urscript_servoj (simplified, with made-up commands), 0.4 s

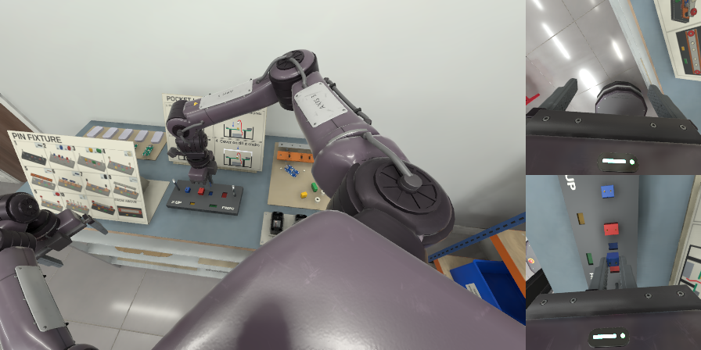R joints 92 41 -114 83 -68 4 100, 529 -254 87, -1 -1 -100, 55 -83 0, 17. L joints 39 -8 1 63 -31 -104 34, 622 129 106, 0 0 -100, 0 -100 0, 110. Torso joints 777. Base. Head -49 52. Camera 107 -57 681, 40 -47 -79, -76 -65 0
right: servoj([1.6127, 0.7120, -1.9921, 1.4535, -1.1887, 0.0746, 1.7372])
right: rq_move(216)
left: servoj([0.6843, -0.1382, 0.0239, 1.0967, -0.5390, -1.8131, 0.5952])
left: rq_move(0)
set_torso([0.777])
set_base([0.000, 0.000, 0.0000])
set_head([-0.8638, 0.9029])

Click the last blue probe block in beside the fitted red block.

right: servoj([1.5497, 0.6921, -1.9976, 1.4053, -1.1297, 0.0525, 1.7172])
right: rq_move(255)
set_base([0.000, 0.000, -0.0002])
